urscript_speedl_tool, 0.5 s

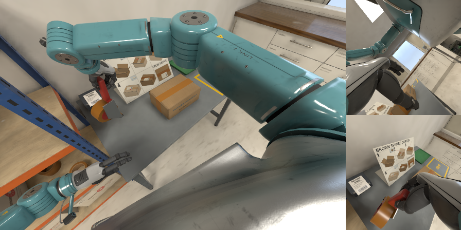R -278 342 379, -42 91 -4, 51 27 82, 17, tips 17 31 124, 22 62 125, 4 63 124. L -189 484 119, 58 65 49, -63 74 -25, 86, tips 15 4 124, 21 -97 125, 4 -98 125. Base. Head -29 55. Camera 645, 0 82 58, 100 0 0

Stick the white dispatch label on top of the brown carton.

speedl(in_tool([-0.001, 0.002, 0.009, -0.01, 0.03, 0.00]), a=5) # right
rq_move(250) # right
set_thumb([0.000, 0.000, 0.000]) # right
set_index([0.000, 0.000, 0.000]) # right
set_middle([0.000, 0.000, 0.000]) # right
speedl(in_tool([0.000, 0.000, 0.000, 0.00, 0.00, 0.00]), a=5) # left
rq_move(26) # left
set_thumb([0.000, 0.000, 0.000]) # left
set_index([0.000, 0.000, 0.000]) # left
set_middle([0.000, 0.000, 0.000]) # left
set_base([0.000, 0.000, 0.000])
set_head([0.00, 0.00])
